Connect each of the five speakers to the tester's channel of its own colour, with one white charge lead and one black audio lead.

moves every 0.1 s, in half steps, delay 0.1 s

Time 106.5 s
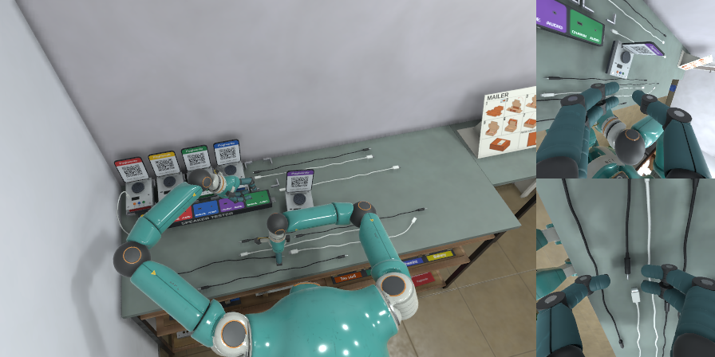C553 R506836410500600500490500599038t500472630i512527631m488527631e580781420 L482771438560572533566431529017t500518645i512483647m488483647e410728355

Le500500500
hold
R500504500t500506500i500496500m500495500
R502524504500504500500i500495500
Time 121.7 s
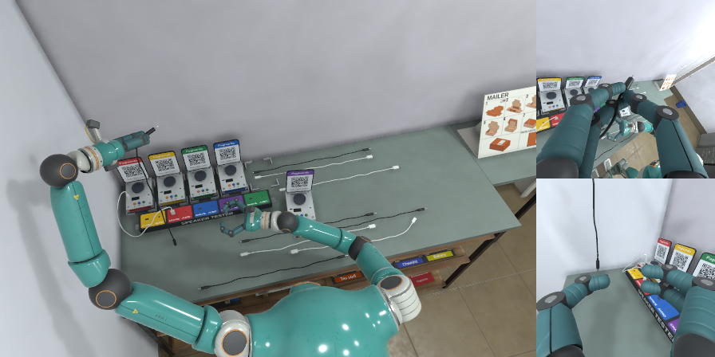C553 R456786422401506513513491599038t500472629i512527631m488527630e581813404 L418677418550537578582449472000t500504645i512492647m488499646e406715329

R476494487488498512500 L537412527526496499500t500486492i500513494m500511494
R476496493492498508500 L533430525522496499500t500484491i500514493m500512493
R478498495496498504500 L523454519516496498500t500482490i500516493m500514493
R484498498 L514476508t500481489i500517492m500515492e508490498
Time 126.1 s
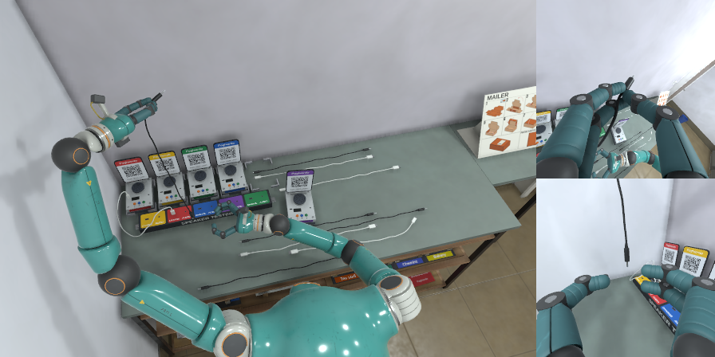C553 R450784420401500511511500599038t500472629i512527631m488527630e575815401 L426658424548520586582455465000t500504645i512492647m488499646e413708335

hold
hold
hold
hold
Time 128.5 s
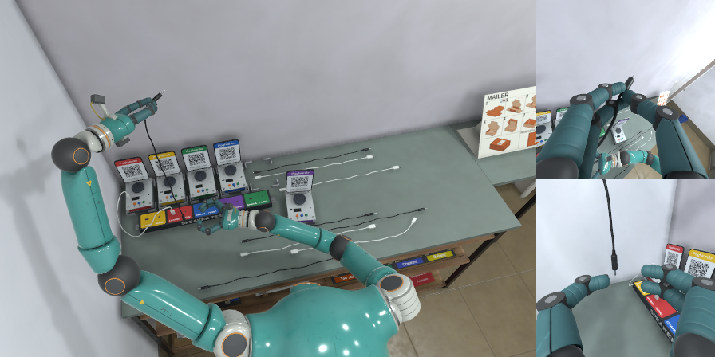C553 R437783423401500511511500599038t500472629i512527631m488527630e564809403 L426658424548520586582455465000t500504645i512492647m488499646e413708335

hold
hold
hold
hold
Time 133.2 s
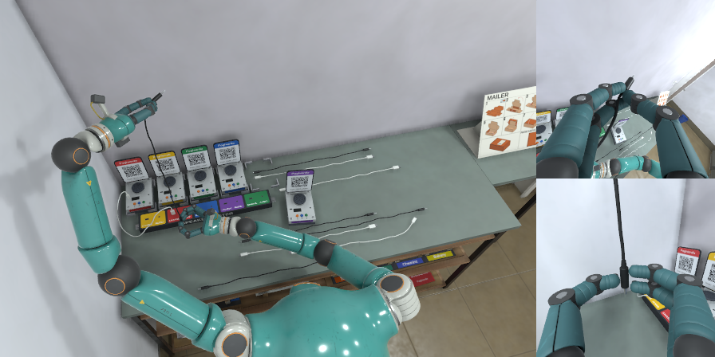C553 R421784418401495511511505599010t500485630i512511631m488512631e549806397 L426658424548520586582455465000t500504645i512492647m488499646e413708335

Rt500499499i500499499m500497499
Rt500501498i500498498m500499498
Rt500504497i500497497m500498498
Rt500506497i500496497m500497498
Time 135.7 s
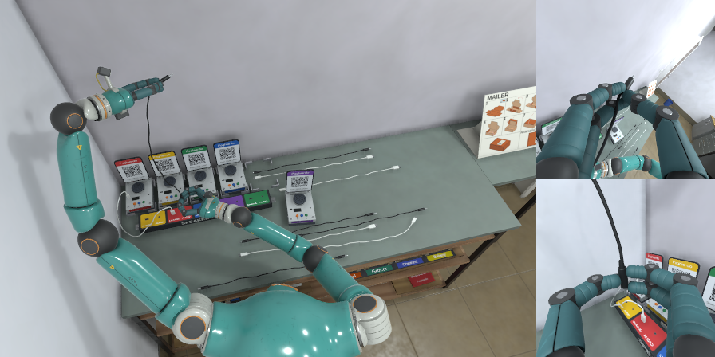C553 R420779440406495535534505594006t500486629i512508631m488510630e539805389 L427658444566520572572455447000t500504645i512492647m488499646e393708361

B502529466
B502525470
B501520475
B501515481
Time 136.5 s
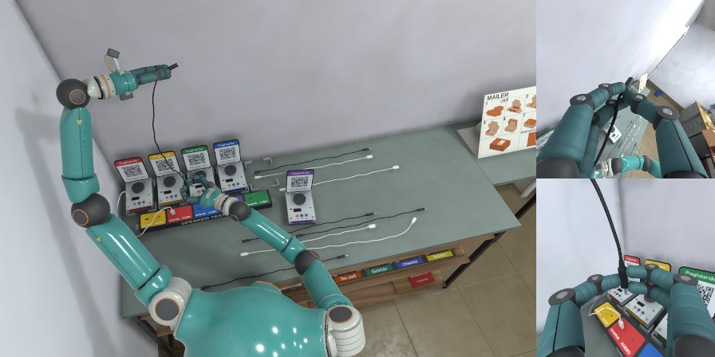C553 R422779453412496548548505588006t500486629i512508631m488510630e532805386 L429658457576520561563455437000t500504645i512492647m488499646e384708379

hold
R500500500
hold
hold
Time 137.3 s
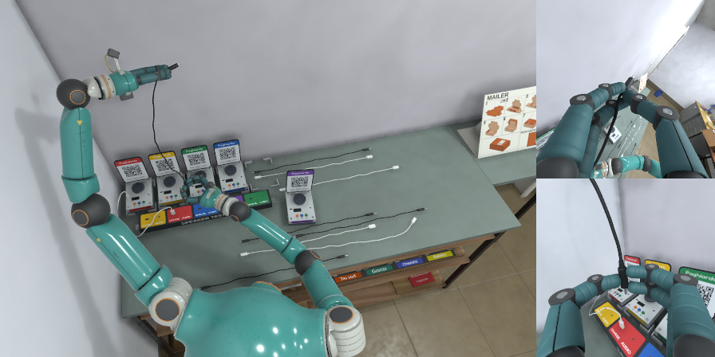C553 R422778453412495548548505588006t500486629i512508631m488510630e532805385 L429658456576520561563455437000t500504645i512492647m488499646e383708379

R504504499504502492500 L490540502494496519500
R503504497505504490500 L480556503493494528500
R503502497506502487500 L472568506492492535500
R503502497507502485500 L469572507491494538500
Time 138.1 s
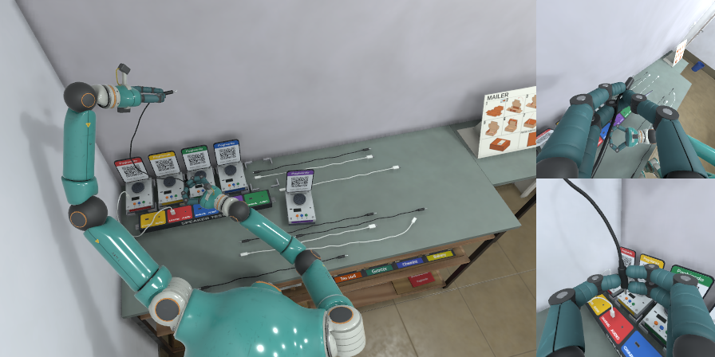C553 R423780452414506551550491586006t500486629i512508631m488510630e532804386 L420682459556555562581479446000t500504645i512492647m488499646e381710378

R502502499507502485500 L466568513488498536500
R501502497507502485500 L466568513486498537500
R503502497507500485500 L464568513484498536500e508496504
R503502497505500485500 L464570513484498536500e505500507
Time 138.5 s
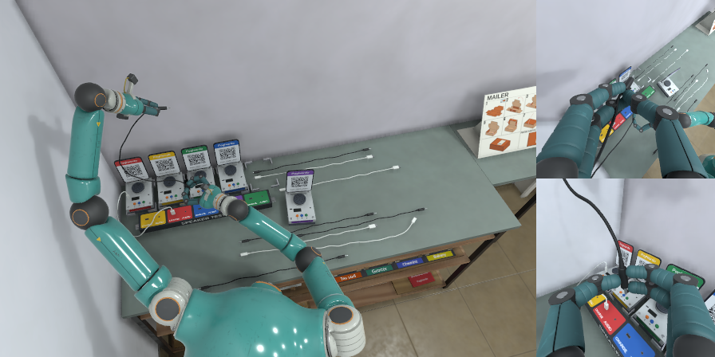C553 R424780451416513553550480584006t500486629i512508631m488510630e533801388 L411698461537573557586497448000t500504645i512492647m488499646e381711380

R504502499505502485500 L466568513485498535500e503504509
R502502499507502485500 L467570514484500536500
R502504499507500485500 L467570514481500535500
R502500499507500485500 L466568513482500532500
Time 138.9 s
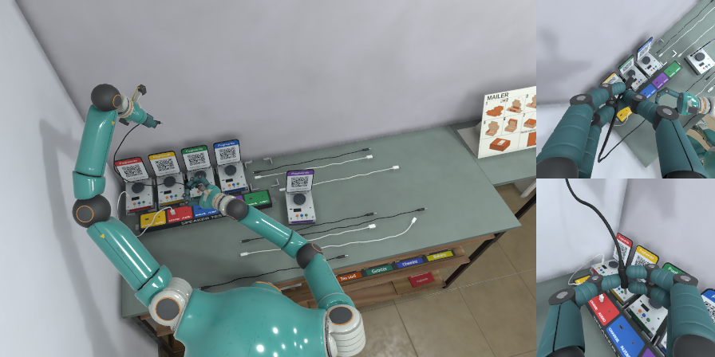C553 R424781451418520554548471583006t500486629i512508631m488510630e534799390 L403714464514587547584514448000t500504645i512492647m488499646e383711381

R501500497505500485500 L466572513482502532500
R501502497505500485500 L469572514480502533500
R501502497504498483500 L469572514478500534500
R504502499504498483500 L471572513478500534500
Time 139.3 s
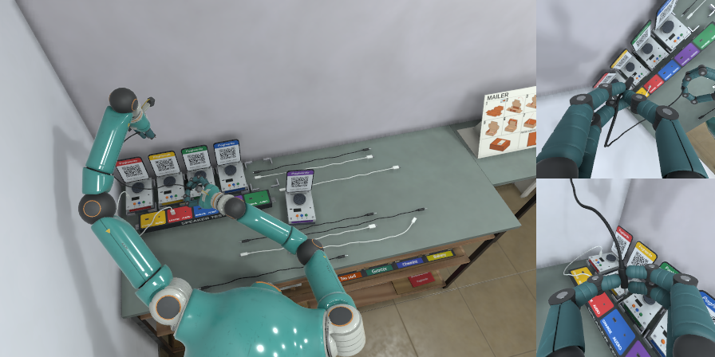C553 R424781451421527555544462581006t500486629i512508631m488510630e534795392 L395730467492594534579527445000t500504645i512492647m488499646e384714386

R504502499505500485500 L471572513478502532500
R501502497505498485500 L471574513477502530500
R501502497506498483500 L471576513477502530500
R502502499504498483500 L471580513480500527500
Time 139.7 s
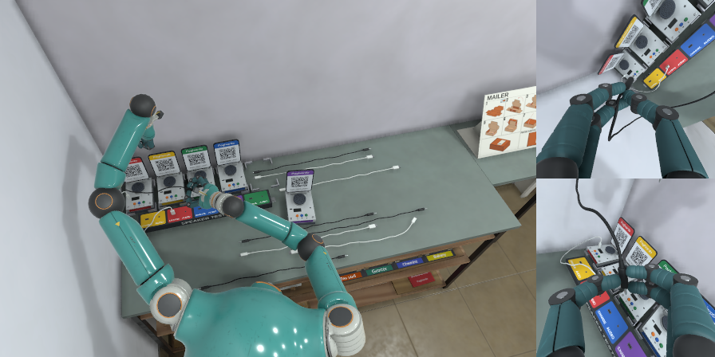C553 R425782450424534555538454580006t500486629i512508631m488510630e534790394 L388746470469593518570536438000t500504645i512492647m488499646e388718392

R502502499505498485500 L469586514484500519500
R502502499505498485500 L466594513493500509500e491528510
R501502497504498483500 L464600511499500503500
R501502497504498483500 L466602511t500490495m500508496
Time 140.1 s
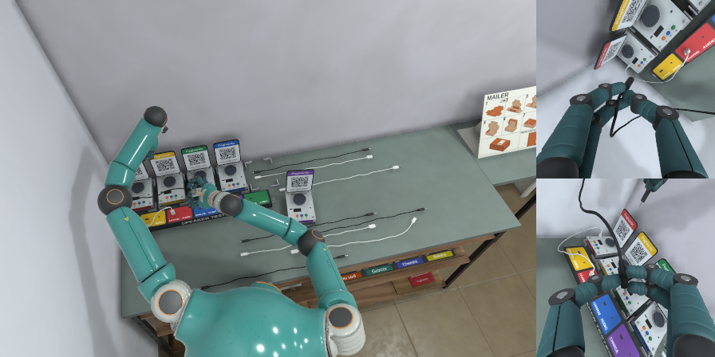C553 R426783450428541556530446579006t500486629i512508631m488510630e534785396 L381766472455589507565538434000t500504645i512492647m488499646e389724396

R501500497504498483500 L470604511t500491496m500507497
R502504499504496483500 L474608510500502500500
R502502499504496483500 L477608507
R501502497503496484500 L481608505
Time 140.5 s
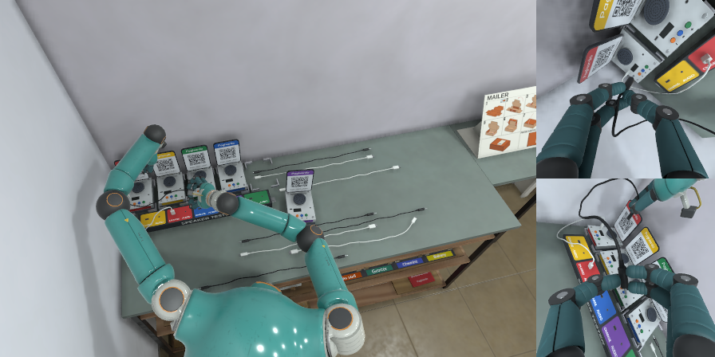C553 R426783449432548556521440577006t500486629i512508631m488510630e533780397 L374789475455589507564538434000t500504645i512492647m488499646e385733398

R501500497503496486500 L487604505t500490495m500508496
R504504499502498489500 L493586503t500491496m500507497
R504502499502498493500 L498562501
L500532500
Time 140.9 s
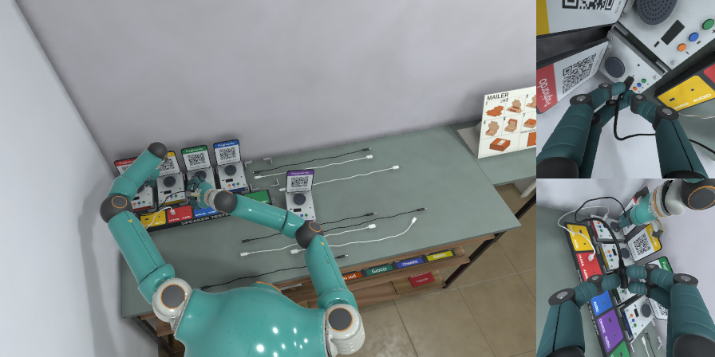C553 R427784449436553556513436576006t500486629i512508631m488510630e532776398 L370811475455589507564538434000t500504645i512492647m488499646e384742400

R499500498
hold
hold
Lt500494498i500506498m500504498
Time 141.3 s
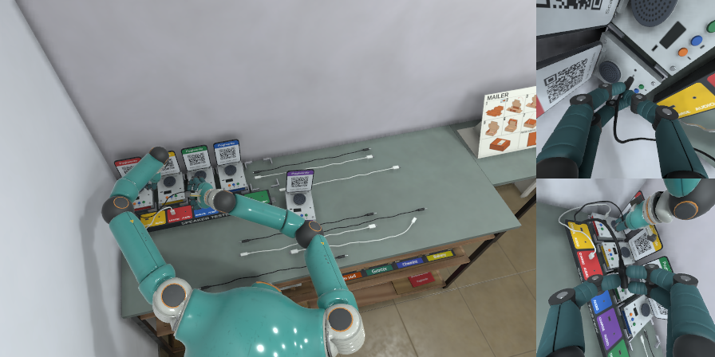C553 R427784449437554555512436576006t500486629i512508631m488510630e532775398 L370815475455589508564538434000t500504645i512492647m488499647e384743400

Lt500495498
L500502500
L494512502497500499500t500493496i500507497m500505497
L489522504496500500500t500492496i500508497m500506497
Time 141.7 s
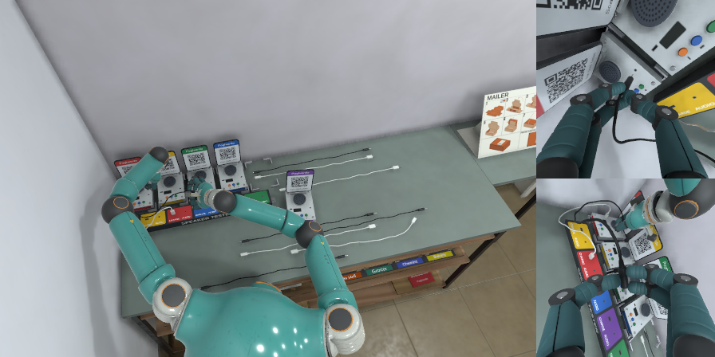C553 R427784449437554555512436576006t500486629i512508631m488510630e532775398 L370815475455589508564538434000t500505646i512492647m488499647e384743400

L491522503m500507497
L498520501t500493497i500507497m500505498
L500512500t500495498i500506498m500504498
L500508500
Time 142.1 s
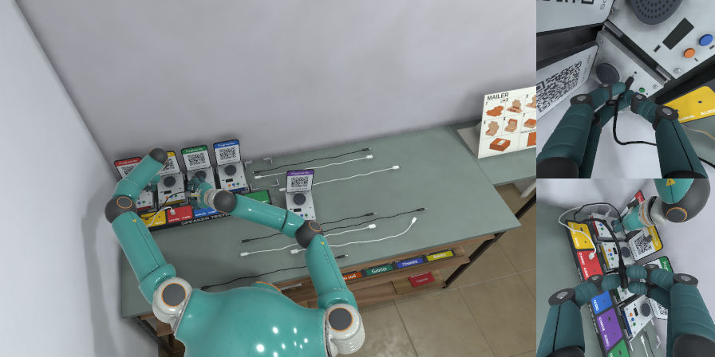C553 R427784449437554555512436576006t500486629i512508631m488510630e532775398 L369819476455589506565537433000t500505645i512492647m488499647e385746402

L500504500
Lt500493497i500507497m500505498
Lt500492496m500506497
Lt500491496i500508497m500507497
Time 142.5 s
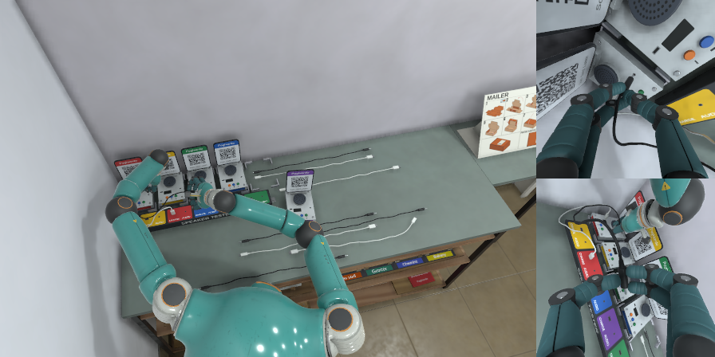C553 R427784449437554555512436576006t500486629i512508631m488510630e532775398 L369821476455589506565537433000t500505646i512492647m488499647e385747402

L500500500498500501500t500494497i500506497m500505498
L497506499496500501500m500504498e509502507
L496510500494500500500e514502508
L496510500
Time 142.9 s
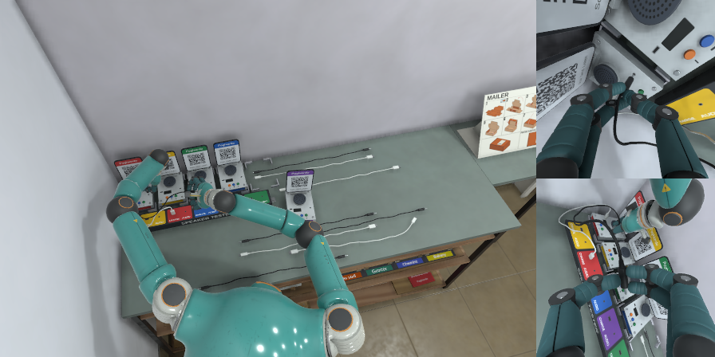C553 R427784449437554555512436576006t500486629i512508631m488510630e532775398 L369821476455589505564536432000t500505645i512492647m488499647e386747403

L497510499t500493497m500505498
R500500500 L497510499t500492496i500508497m500506497
L500514500m500507497
L500514500t500494498i500506498m500505498
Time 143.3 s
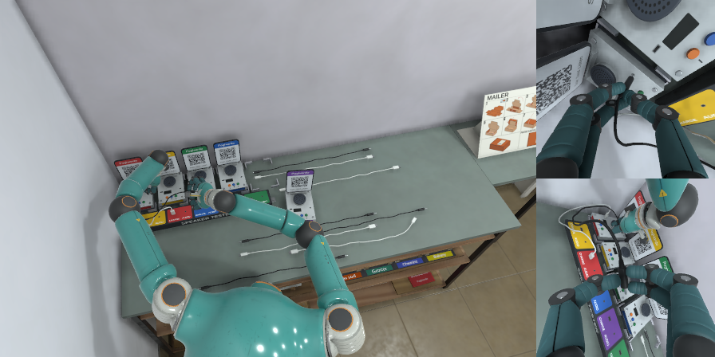C553 R427784449437554555512436576006t500486629i512508631m488510630e532775398 L368823476455589503564535432000t500504645i512492647m488499647e387748404

L500510500t500494498i500507498
Lt500493497i500508497m500506497
Lt500494497m500506497
Lt500495498i500507498m500505498
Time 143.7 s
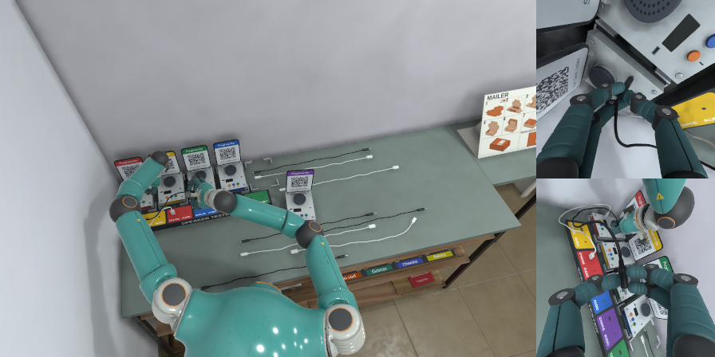C553 R427784449437554555512436576006t500486629i512508631m488510630e532775398 L368824476455589503564535432000t500504645i512491647m488499647e387748404

L500508500t500494497i500507497
L499512498i500508497m500506497
L499516498t500495498i500507498m500505498
L499518498
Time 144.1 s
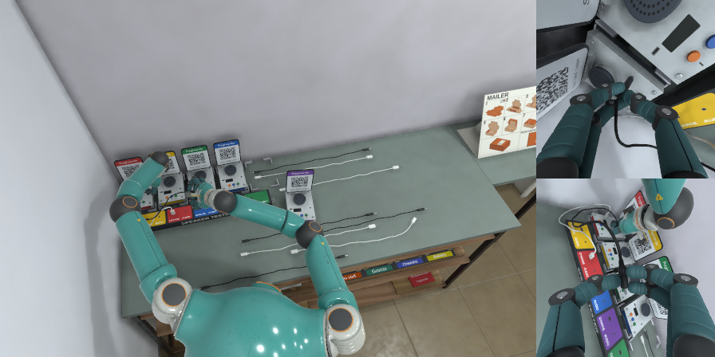C553 R427784449437554555512436576006t500486629i512508631m488510630e532775398 L368825476455589503564535432000t500504645i512491647m488499647e387749404

L501520497
L501522497i500507497
hold
L497520497
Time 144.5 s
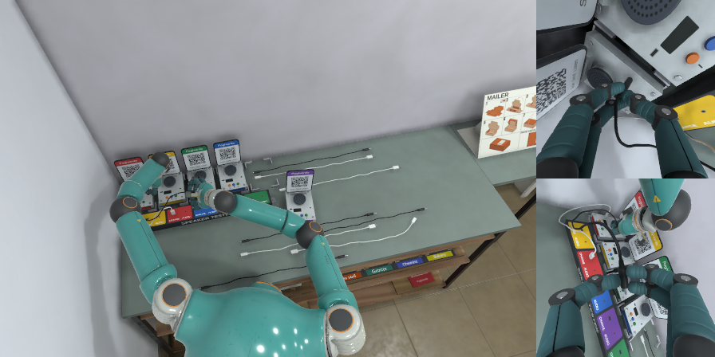C553 R427784449436554555512436576006t500486629i512508631m488510630e532775398 L369826476455589504564536432000t500503645i512490647m488498647e387749404

hold
hold
hold
L497508499498500501500
L499504498
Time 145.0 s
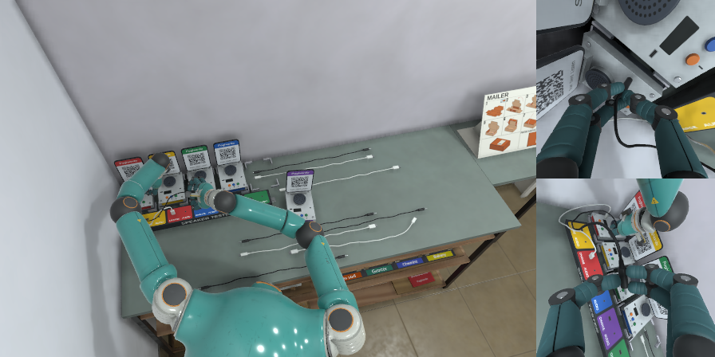C553 R427784449436554555512436576006t500486629i512508631m488510630e532775398 L368826476455589504564535432000t500503645i512490647m488498647e387749404

L499500498
L500496500
hold
Lt500494497i500508497m500506497
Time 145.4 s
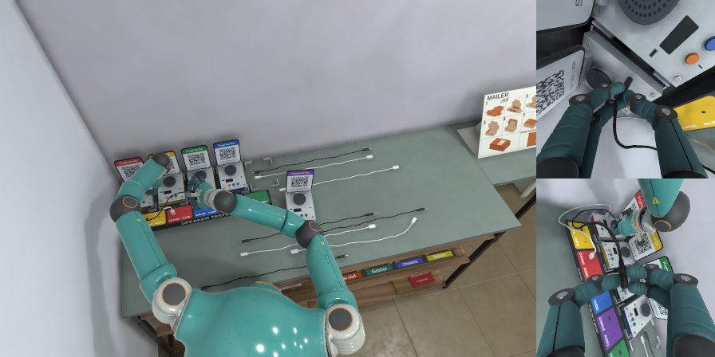C553 R427784449437554555512436576006t500486629i512508631m488510630e532775398 L368826476455589503564535432000t500504645i512491647m488498647e387749404

Lt500493497i500508497m500507497
Lt500492496i500509497
Lt500491495i500510496m500508496
L500504500t500490495m500508496
L499508498t500491495
Lt500497497i500505497m500501498
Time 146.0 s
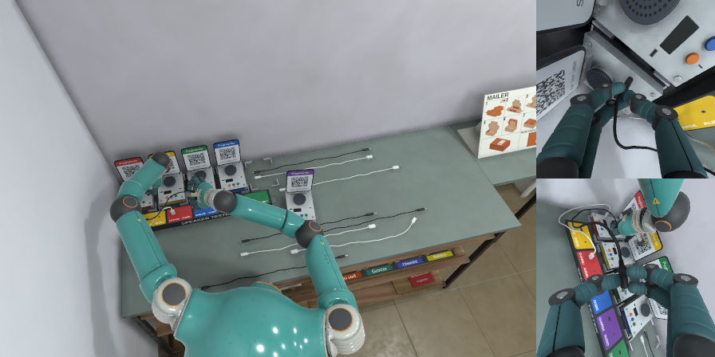C553 R427784449437554555512436576006t500486629i512508631m488510630e532775398 L368826476455589503564535432000t500504645i512491647m488499647e387749404

Lt500509500i500496499m500490500
Lt500517501i500490499m500482500
Li500488500m500481501
Li500488500
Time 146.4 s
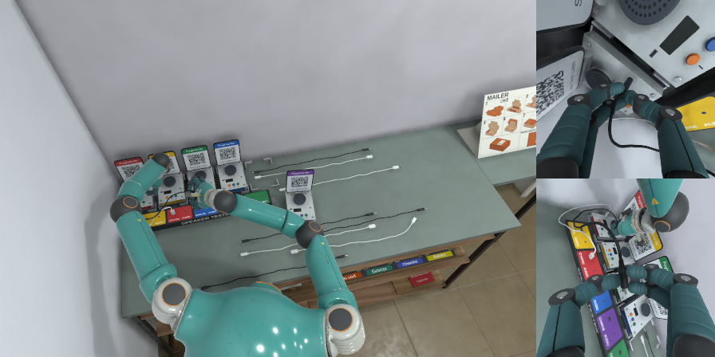C553 R427784449437554555512436576006t500486629i512508631m488510630e532775398 L368826476455589503564535432002t500510645i512489646m488493646e387749404

Li500494500m500494500
Lt500502500i500499500
hold
hold
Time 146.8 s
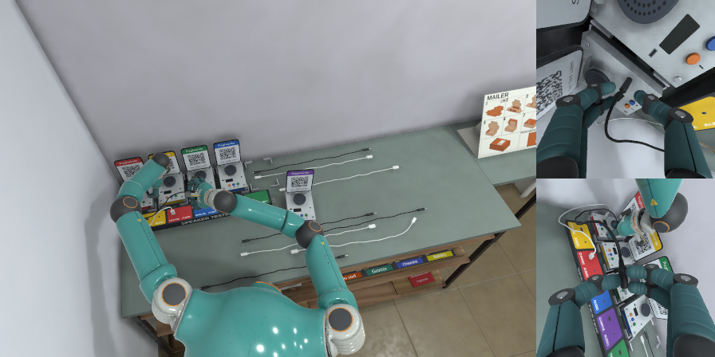C553 R427784449437554555512436576006t500486629i512508631m488510630e532775398 L368827475455589503564535432024t500521646i512479646m488480647e387749404

hold
hold
hold
hold
hold
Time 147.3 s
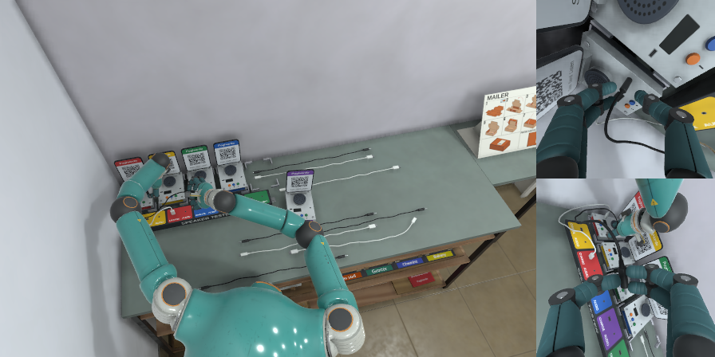C553 R427784449437554555512436576006t500486629i512508631m488510630e532775398 L368827475455589503564535432024t500521646i512480646m488480647e387749404

hold
R501498504 L501490502
R501496508 L503480503
R502492512e496498500 L509468507
R503492514e494498500 L518462513
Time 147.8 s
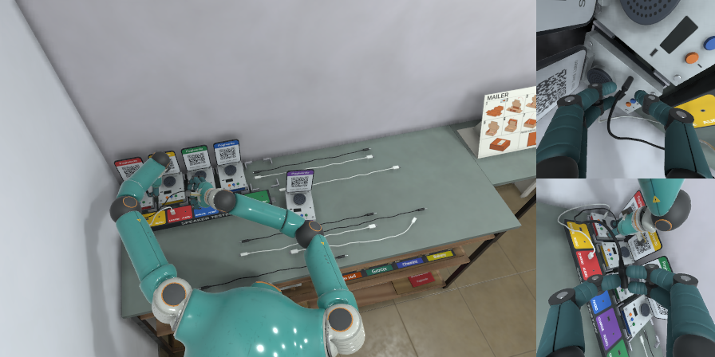C553 R427783450437554555512436576006t500486629i512508631m488510630e532775398 L369824476455589503564535432024t500521646i512480646m488480647e387748404

R503492514 L526458518
R501490515502500499500 L531454520t500497500i500503500m500503500
R502490516 L530440519t500494498i500503499m500504499
R501490515 L528426511t500497500i500503500m500503500
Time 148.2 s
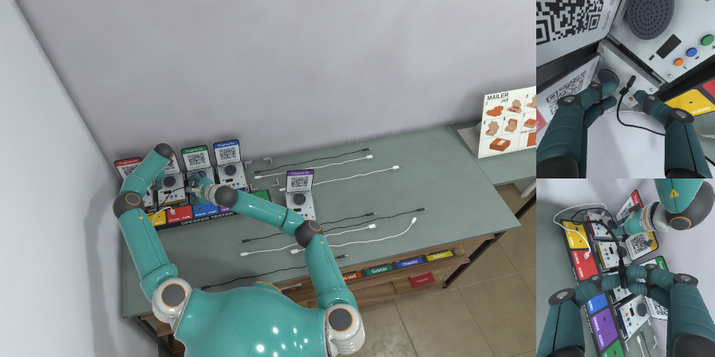C553 R427782453437554556512436576006t500486629i512508631m488510630e531774398 L374815479455589503564535432023t500521646i512480646m488480647e391745406

R503492514 L529412504t500493498i500505499m500505499
R503492514 L533404498499498498500t500501501i500501501m500500501
R501492515 L533416496503494490500
R501492515 L528436496506488481500t500503501
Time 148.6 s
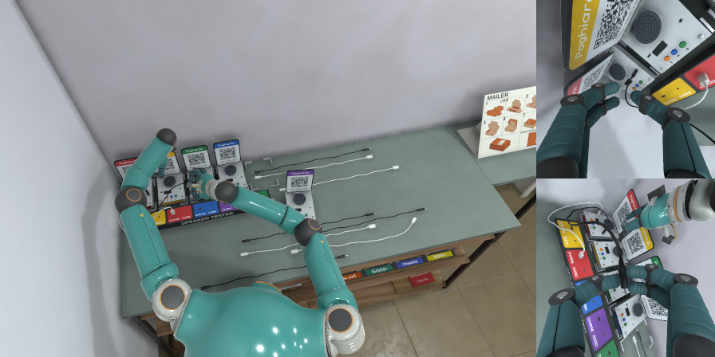C553 R428779456437554556512435575006t500486629i512508631m488510630e531772398 L381797481455589503565535432013t500515645i512484646m488485646e394738406

R501490515 L522452496507484474500m500499500
R501490515 L520458497508482469500
R501492515 L521462494507482467500
R503492514 L522464496507482467500
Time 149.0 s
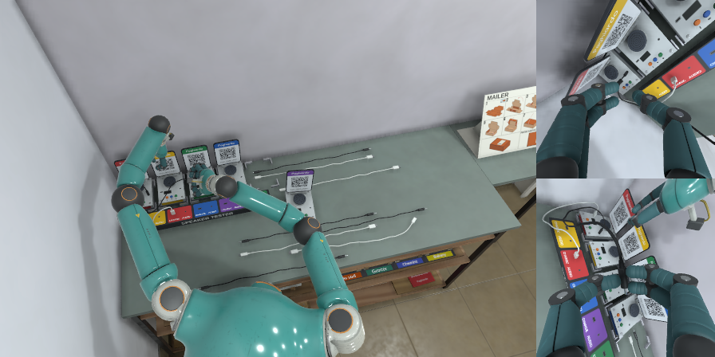C553 R428777460437554556512435575006t500486629i512508631m488510630e530769398 L387783480475597504579523443017t500518646i512483647m488483647e393733403

R503490514t500505497i500495497m500497499 L522464496505480468500
R502490516499500498500 L524462495503480467500
R501492515 L524464495501480468500
R503492514 L526466495501480468500
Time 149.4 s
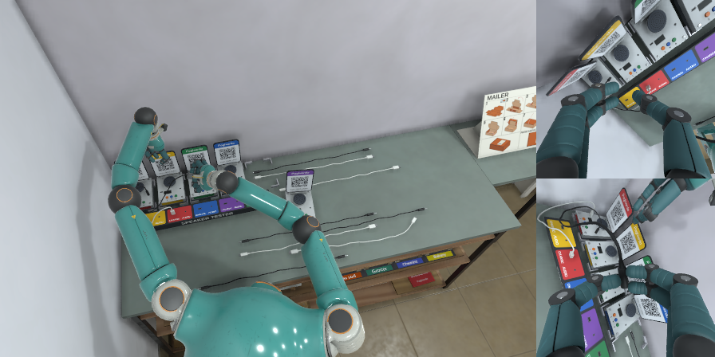C553 R429775463437554556511436576006t500486629i512508631m488510631e528766398 L393775479499600506590503456017t500518646i512483647m488483647e393731403

R504492516 L526468495501480468500
R502490516 L525466493499480468500
R501492515 L527468492496482467500
R503492514 L528470494496482467500
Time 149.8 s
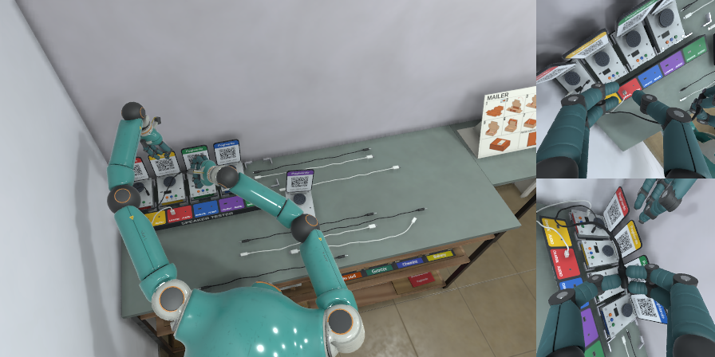C553 R429773466437554556511436576006t500486629i512508631m488510631e528765398 L399768478520598507593484468017t500518646i512483647m488483647e392731402

R504490516 L530472493494480468500
R501490515 L529472491494482466500
R500492513 L530474489492482467500
R501492515 L532476488490482467500
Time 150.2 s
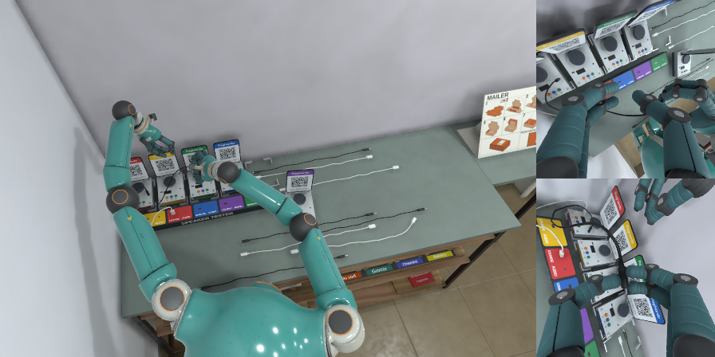C553 R430771469437554556511436576006t500486629i512508631m488510631e526762398 L406761476542590508590459482017t500518646i512483647m488483647e391731402

R501490515 L535480485490484467500e470504481
R503492514 L532486484490486467500e463506475
R502494512 L525496482492488473500
R501494508 L519504487493492481500
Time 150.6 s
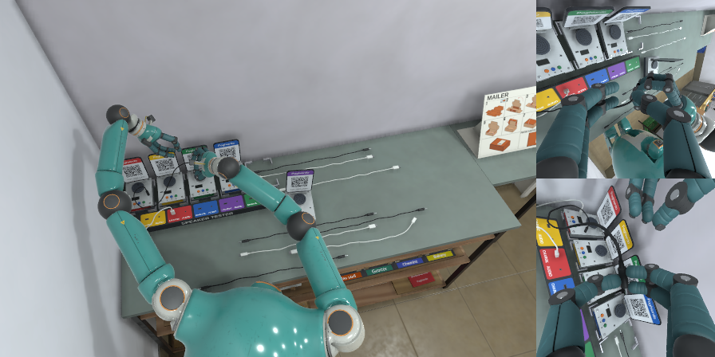C553 R430770472437554556511435576006t500486629i512508631m488510631e524760397 L413756473562578508578438497017t500518646i512483647m488483647e385733398

R500496504 L510502492496496489500
hold
hold
hold
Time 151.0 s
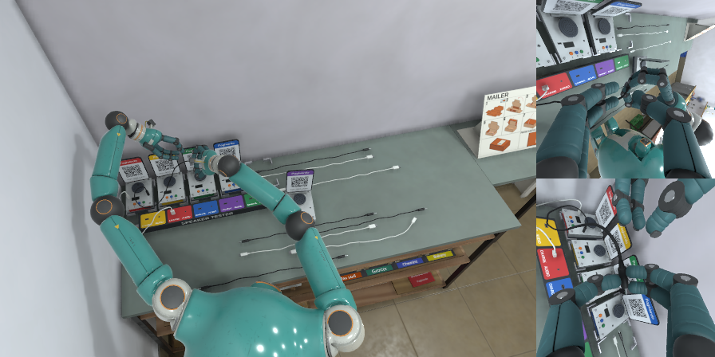C553 R430769474437554556511435576006t500486629i512508631m488510631e523759397 L416757471569572508572431502017t500518646i512483647m488483647e381734395

R502504506 L500506506
R502510512 L500510513
R502516523t500505498m500496498 L504518522
R504520528 L506522528
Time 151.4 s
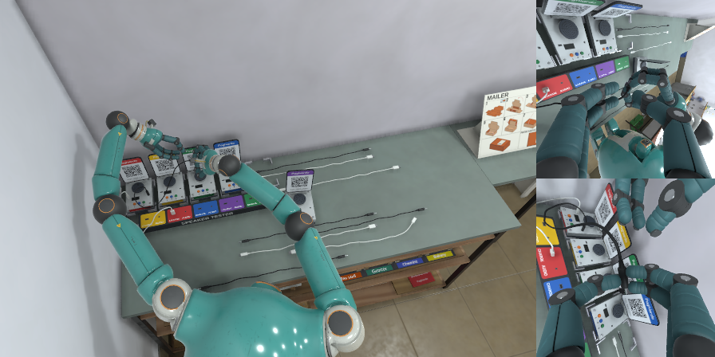C553 R431770475437554556511435575006t500486629i512508631m488510631e523759397 L416758473569572508572431502017t500518646i512483647m488483647e382735396

R505524530 L505524530
R505524530 L505522530
R502518523 L505518524
R501510515 L502512516
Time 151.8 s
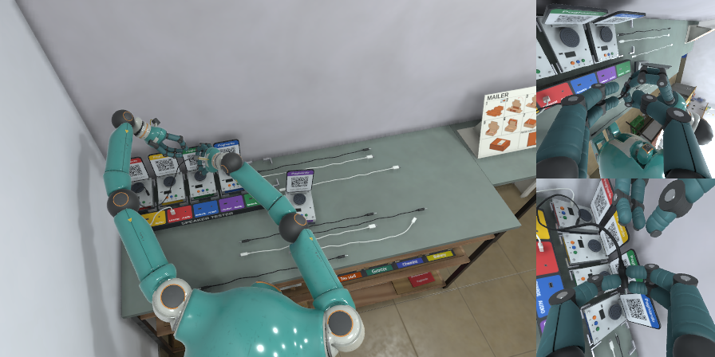C553 R432775482437554556511436576006t500486629i512508631m488510631e518759395 L417763479569572508572431502017t500518646i512483647m488483647e389738403

R500504506
L501502502
hold
hold
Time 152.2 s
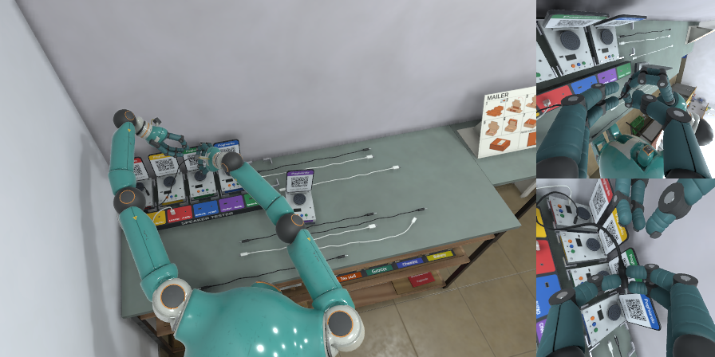C553 R432776483437554556512435575006t500486629i512508631m488510631e516758394 L417764481569572508572431502017t500518646i512483647m488483647e393739405

hold
L515510501512506508500
L530520501523510517500
R500500500 L530518500529512519500
L523512500529512519500
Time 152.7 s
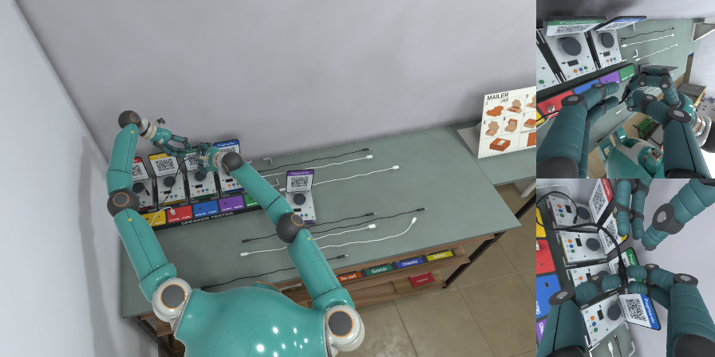C553 R432776483437554556512435575006t500486629i512508631m488510631e516758394 L421766481565575511576436493017t500518646i512483647m488483647e388738402

L516512492525510516500
L512514481519508512500
L509512478511504507500
L509510479503502503500
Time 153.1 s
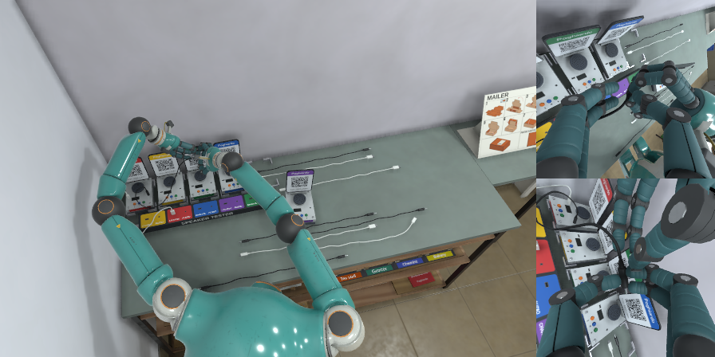C553 R432776483437554556512435575006t500486629i512508631m488510631e516758394 L425770479556580521582448477017t500518646i512483647m488483647e380736395

L510510488
L509508497
hold
L502502499
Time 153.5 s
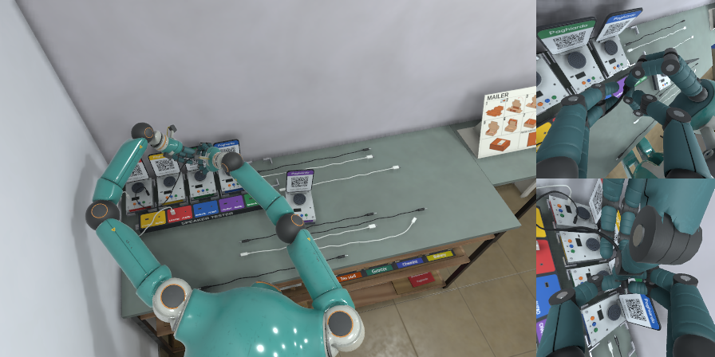C553 R432776483437554556512435575006t500486629i512508631m488510631e516758394 L427772477555580522583450475017t500518646i512483647m488483647e377736392

Lt500497500i500503500m500503500
Lt500495500i500506500m500505500
Lt500495500m500505500
Lt500495500i500506500m500505500
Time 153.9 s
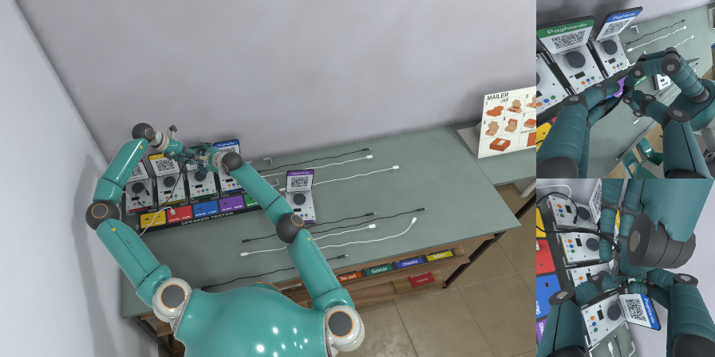C553 R432776483437554556512435575006t500486629i512508631m488510631e516758394 L427772476555580522583450475014t500516646i512485647m488485647e377736392

Lt500495500i500506500m500505500
Lt500495500i500506500m500505500
Lt500495500i500506500m500506500
Lt500495500i500501499m500506500
